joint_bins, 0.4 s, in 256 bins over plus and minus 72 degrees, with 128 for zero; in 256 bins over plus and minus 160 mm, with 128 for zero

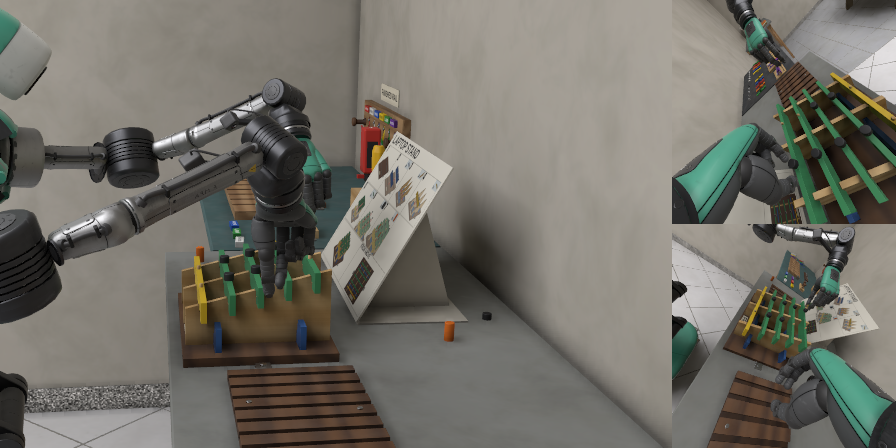R joints 98 77 -65 100 118 -82 -45, 495 -306 159, 0 0 -100, 35 94 0, 22, tips 15 28 124, 24 65 126, 6 65 125, -10 40 66, -21 39 60. L joints 96 21 -56 69 93 -86 -48, 616 22 158, 12 0 -99, 1 100 0, 11, tips 15 -28 124, 15 -65 126, 7 -44 71, -10 -41 63, -21 -40 57. Torso joints 148. Base. Camera 227 -1507 531, 28 93 -23, 96 -28 3

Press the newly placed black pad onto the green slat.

128 128 128 128 128 128 128 59 128 128 128 128 128 128 128 128 128 128 128 128 128 128 128 129 125 128 117 131 122 126 32 128 128 128 128 128 128 128 128 130 128 128 129 128 129 129 128 128 128 128
